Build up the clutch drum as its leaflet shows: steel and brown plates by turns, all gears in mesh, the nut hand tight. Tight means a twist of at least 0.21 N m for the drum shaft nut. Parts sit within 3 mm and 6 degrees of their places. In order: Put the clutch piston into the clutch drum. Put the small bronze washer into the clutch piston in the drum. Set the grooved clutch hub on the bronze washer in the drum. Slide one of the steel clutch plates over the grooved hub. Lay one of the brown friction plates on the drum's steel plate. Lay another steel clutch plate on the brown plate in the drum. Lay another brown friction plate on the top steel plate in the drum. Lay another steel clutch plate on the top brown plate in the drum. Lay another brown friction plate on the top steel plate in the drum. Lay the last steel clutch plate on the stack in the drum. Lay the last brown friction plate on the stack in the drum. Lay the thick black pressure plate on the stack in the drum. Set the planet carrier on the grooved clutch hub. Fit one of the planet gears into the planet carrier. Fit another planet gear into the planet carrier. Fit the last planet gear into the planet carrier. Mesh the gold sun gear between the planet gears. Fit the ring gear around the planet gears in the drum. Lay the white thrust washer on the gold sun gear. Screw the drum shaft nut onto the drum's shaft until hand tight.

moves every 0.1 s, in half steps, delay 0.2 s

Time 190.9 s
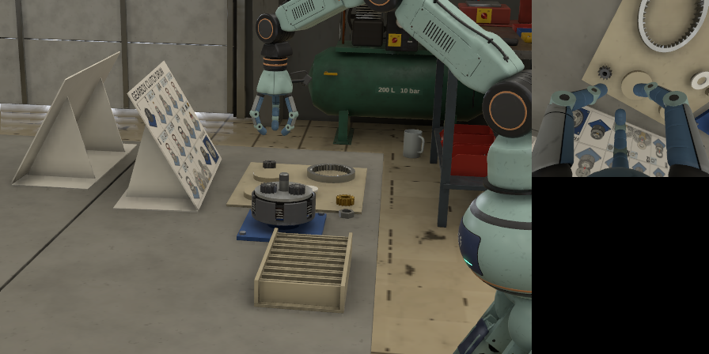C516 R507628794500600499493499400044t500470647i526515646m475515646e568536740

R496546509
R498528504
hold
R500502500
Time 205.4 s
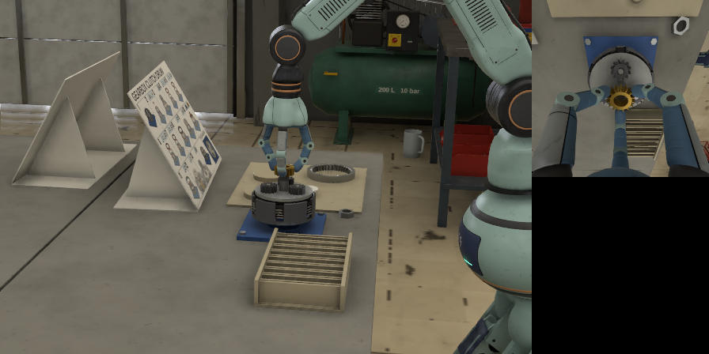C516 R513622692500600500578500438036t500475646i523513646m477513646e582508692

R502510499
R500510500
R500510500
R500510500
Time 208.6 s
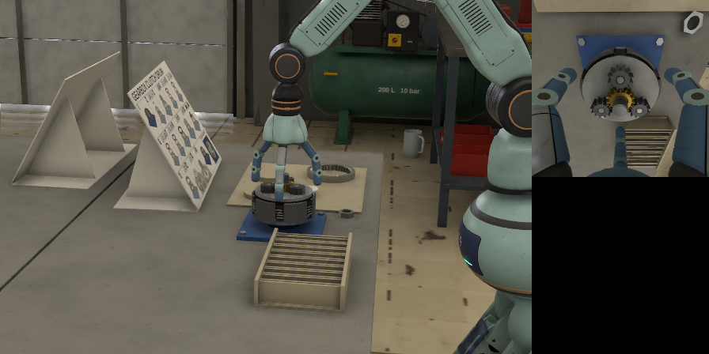C516 R513631692500600500578500438134t500425647i565537646m435537647e577510692

R501460502
R508438516500504500500
R513426537500508500500
R524452572500516500500
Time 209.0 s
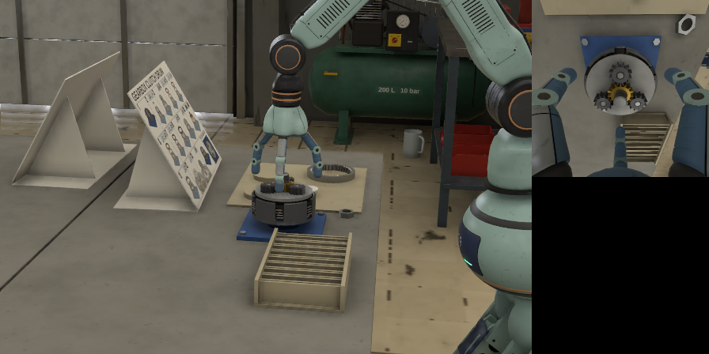C516 R513625692500600500578500437134t500425647i565537646m435537647e579509692

R536488602500524500500
R543506619501526497500
R543512619501526497500
R542514617502526499500
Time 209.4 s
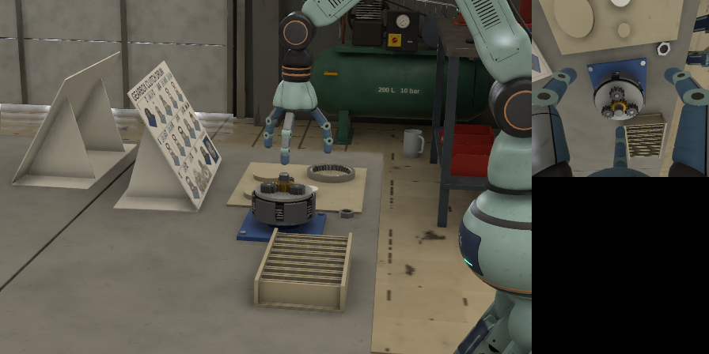C516 R519617709499600499568500427134t500425647i565537646m435537647e588504696

R542514617502526499500
R543514619502526499500
R542514620502528499500
R542512620502528499500
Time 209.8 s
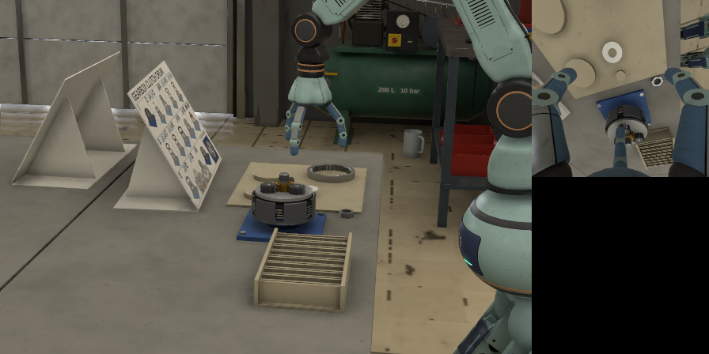C516 R528619735500600499553499415134t500425647i565537646m435537647e589504704

R544514620502526499500
R543516619503526501500
R542522617503526501500
R537540601502522499500
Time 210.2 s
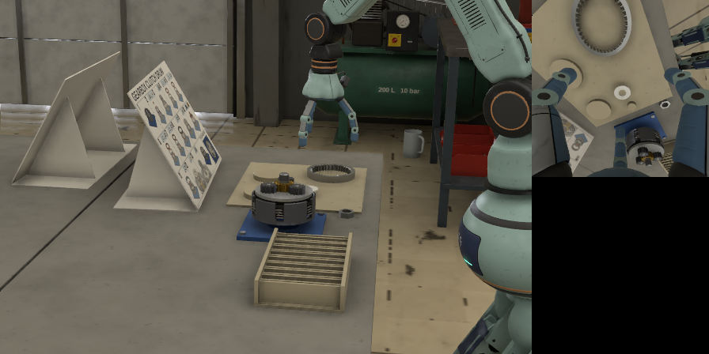C516 R537622760500600499535499406134t500425647i565537646m435537647e588507714

R530560580502516499500
R519570554503510498500
R510568532
R504552514
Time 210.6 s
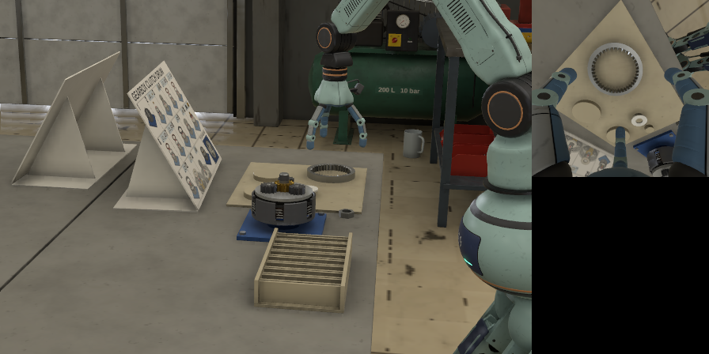C516 R544632781500600499521499402134t500425647i565537646m435537647e586513728

R501534506
R501516502
R500506500
hold
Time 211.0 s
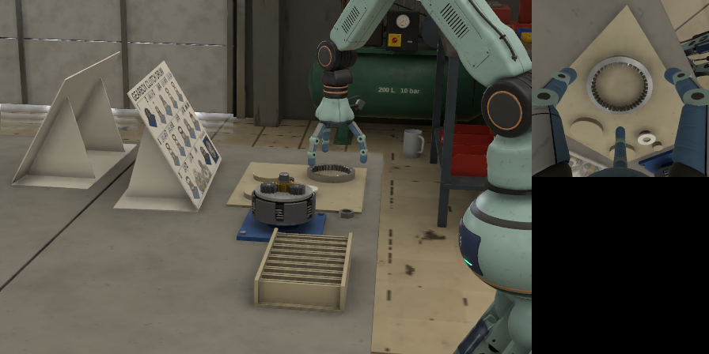C516 R544642784500600500520500402134t500425647i565537646m435537647e582519734

hold
hold
R497510499498502501500
R496522498
R495530496
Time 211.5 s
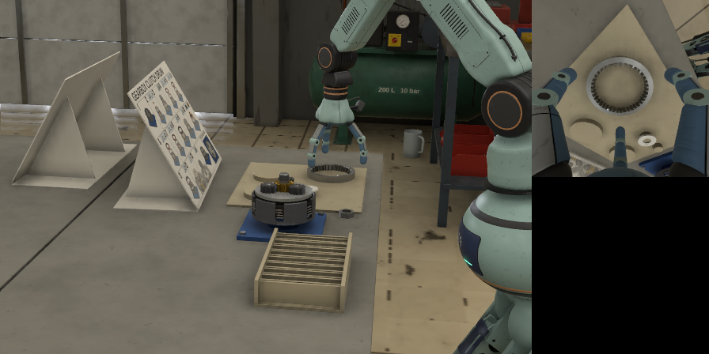C516 R544642784500600500520500402134t500425647i565537646m435537647e582519734

R495534496
R496528498
R498518501
R500510500
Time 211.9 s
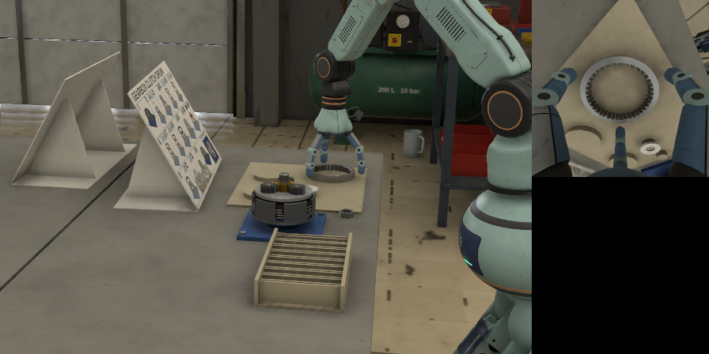C516 R543649783500600499519499402134t500425647i565537646m435537647e579522736

hold
R500500500
hold
Rt500506500i494497501m505497500
Rt500512500i489494501m510494500
Ri489494500m510494500
